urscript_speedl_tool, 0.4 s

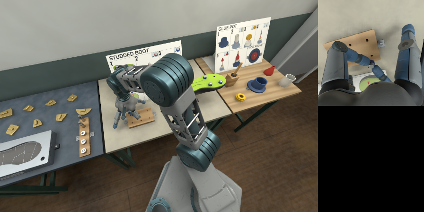R -162 654 366, 0 100 0, -74 0 67, 14, tips 0 -17 127, 108 0 151, 0 17 126, -106 0 152. Base. Head 25 57. Camera 1493, 0 84 54, 100 0 0

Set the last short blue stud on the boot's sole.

speedl(in_tool([-0.077, -0.042, -0.205, 0.00, -0.02, 0.39]), a=5)
rq_move(255)
set_thumb([0.000, 0.000, 0.000])
set_index([-0.009, 0.000, 0.004])
set_middle([0.000, 0.000, 0.000])
set_ring([0.007, 0.000, 0.003])
set_base([0.000, 0.000, 0.000])
set_head([0.00, 0.00])
